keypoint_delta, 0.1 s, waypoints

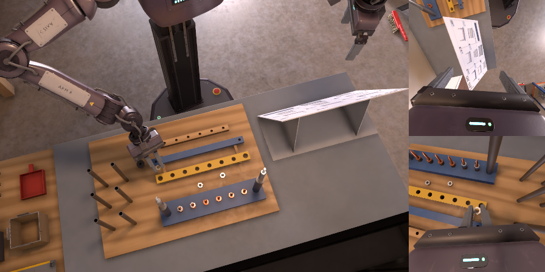R -199 1119 359, 31 82 -49, -85 0 -53, 16. L 355 741 589, 0 100 0, 6 0 100, 110. Base. Camera 1216, -3 92 39, 100 3 0

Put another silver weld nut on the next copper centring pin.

R561493464483500489510500507 L500500500499500501499500501 B500500500
